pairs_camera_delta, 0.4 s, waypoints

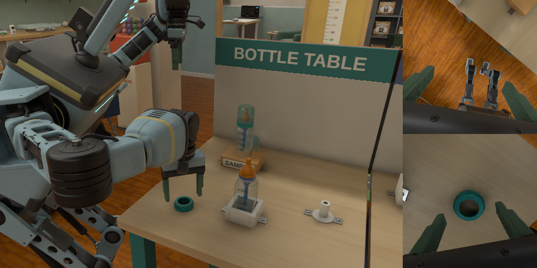R -50 165 864, -1 91 42, -96 11 -27, 80. L -86 -255 1127, -1 92 40, -5 40 -91, 110. Base. Camera 540, 1 -92 -40

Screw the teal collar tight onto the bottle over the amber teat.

R: position x=+2 y=+26 z=+8 rotation rx=+0.1 ry=+0.0 rz=-0.1 | L: position x=+0 y=+0 z=+0 | base forward=+0 left=+0 turn_left=+0.0
